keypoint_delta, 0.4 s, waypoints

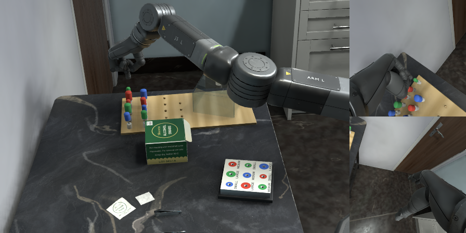R 253 559 1540, 0 100 0, -88 0 47, 96, tips 15 -12 123, 21 106 124, 4 106 125, -13 107 122, -28 104 102. L -169 707 1305, -4 100 2, 93 4 -38, 0, tips 21 -44 80, 18 -45 124, 6 -44 75, -10 -40 66, -22 -39 60. Camera 796, -3 55 84, 100 5 0

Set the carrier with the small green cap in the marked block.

R499501501501500499501500499 L500502500t500499500i500499500m500500500r500501501l500500501
